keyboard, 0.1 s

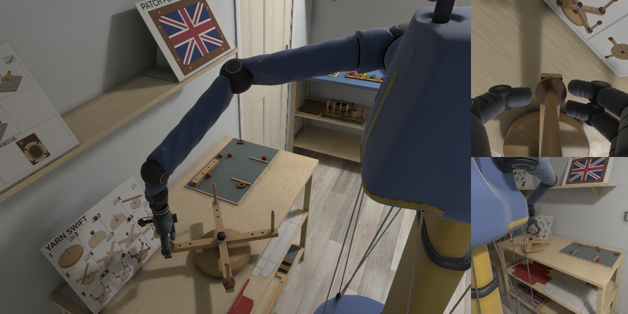R -294 1017 876, 0 100 -1, -14 1 99, 43, tips 0 -33 158, 15 32 160, -15 32 160. Base. Camera 1112, -2 58 82, 100 4 0

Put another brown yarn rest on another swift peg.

> d1 r18
